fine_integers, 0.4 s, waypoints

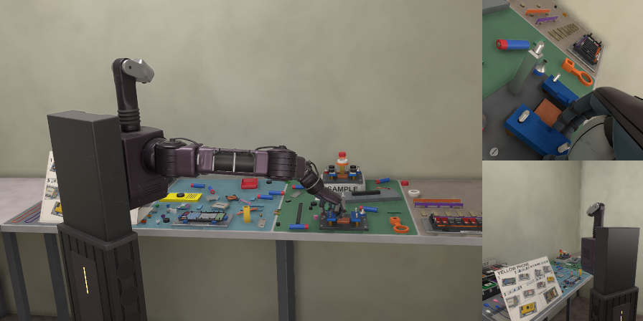R 535 -408 41, 8 3 -100, 53 -85 2, 24, tips 12 19 104, 20 56 106, 5 56 105, -9 36 47, -18 35 43. Base. Camera -808 -1221 669, 72 65 -26, 66 -75 -5
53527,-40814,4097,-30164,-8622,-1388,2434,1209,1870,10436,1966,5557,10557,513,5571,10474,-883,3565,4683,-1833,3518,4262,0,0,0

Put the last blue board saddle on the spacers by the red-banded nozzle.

53468,-40826,4088,-30169,-8630,-1396,3388,1257,1358,10463,1889,6142,10589,516,6141,10505,-902,3585,4658,-1787,3477,4288,3,3,0
